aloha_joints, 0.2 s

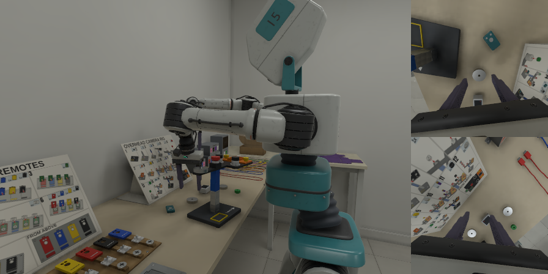R joints 103 35 -99 71 -79 92 93, 565 -251 194, 0 0 -100, -85 -53 0, 60. L joints 95 4 -106 75 -78 66 166, 488 -73 79, 2 -19 -98, 99 13 0, 72. Torso joints 354. Base. Camera 13 863 429, 39 -91 -12, -92 -39 0
[1.657, 0.072, -1.845, 1.309, -1.362, 1.145, 2.895, 0.56, 1.805, 0.618, -1.732, 1.238, -1.387, 1.614, 1.621, 0.47, 0.354, 0.000, 0.000, 0.000]

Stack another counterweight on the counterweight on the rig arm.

[1.630, 0.052, -1.864, 1.303, -1.391, 1.109, 2.923, 0.56, 1.768, 0.616, -1.733, 1.083, -1.401, 1.600, 1.470, 0.47, 0.354, 0.000, 0.000, 0.000]
